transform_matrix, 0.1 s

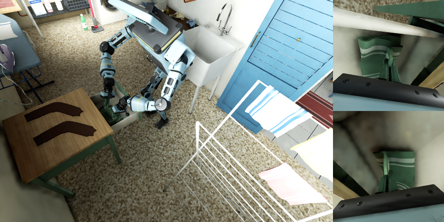R 552 -56 625, 45 30 -84, -88 1 -47, 3. L 555 88 627, 46 -21 -86, 88 -1 47, 3. Base. Camera 797 888 1806, -43 -40 -81, -77 63 10
right matrix: 0.136 -0.884 0.448 0.552 -0.953 0.007 0.302 -0.056 -0.270 -0.468 -0.842 0.625; gripper: 0.003
left matrix: 0.105 0.881 0.461 0.555 0.978 -0.007 -0.208 0.088 -0.180 0.473 -0.862 0.627; gripper: 0.003
base: 0.000 0.000 0.000

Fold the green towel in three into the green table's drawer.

right matrix: 0.149 -0.860 0.489 0.539 -0.953 0.007 0.301 -0.055 -0.262 -0.511 -0.819 0.616; gripper: 0.000
left matrix: 0.112 0.863 0.493 0.543 0.978 -0.007 -0.209 0.088 -0.176 0.505 -0.845 0.617; gripper: 0.000
